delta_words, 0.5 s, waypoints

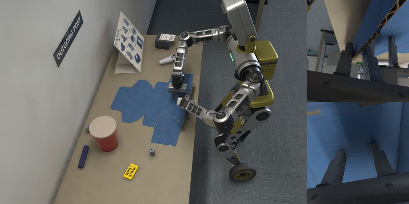R 37 1486 1387, 0 100 0, 99 0 -17, 43. L 92 1422 1293, 9 71 70, -97 -9 21, 18. Base. Camera 1501, -6 73 68, 100 8 0

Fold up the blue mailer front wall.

R right 5 down 9 near 1 tipright 1 open 1 L right 1 down 3 tipaway 0 close 18 B500500500
